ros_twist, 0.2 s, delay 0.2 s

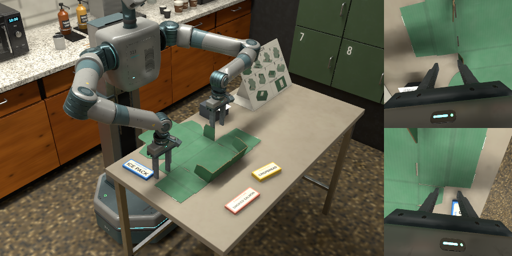R 520 -259 16, 0 -3 -100, 0 -100 3, 59. L 512 126 67, 0 2 -100, 0 -100 -2, 61. Base. Camera 1485 -1127 1155, -55 61 -57, 74 68 1

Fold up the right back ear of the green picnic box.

right_twist: {linear: {x: 0.000, y: -0.002, z: -0.001}, angular: {x: 0.00, y: 0.00, z: 0.00}}
right_gripper: {position: 0.059}
left_twist: {linear: {x: 0.001, y: -0.053, z: -0.069}, angular: {x: 0.00, y: 0.00, z: 0.00}}
left_gripper: {position: 0.061}
cmd_vel: {linear: {x: 0.000, y: 0.000}, angular: {z: 0.00}}
